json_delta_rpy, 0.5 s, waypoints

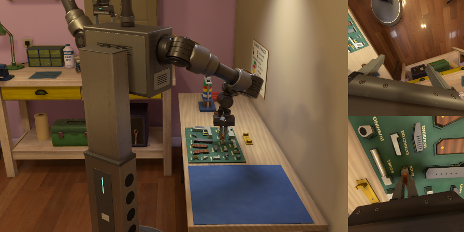R 471 -275 36, 0 1 -100, -55 83 0, 10. L 363 429 579, 0 0 -100, 0 100 0, 110. Base. Camera -1204 -1049 863, 78 51 -36, 54 -84 0

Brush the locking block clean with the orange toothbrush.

{"right": {"position": {"x": 7.6, "y": 4.7, "z": 3.9}, "grip": 0.00}, "left": {"position": {"x": 2.2, "y": 0.6, "z": -0.9}, "rotation": {"roll": 0.0, "pitch": 0.1, "yaw": 0.0}}, "base": {"forward": 0.0, "left": -0.1, "turn_left": 0.0}}
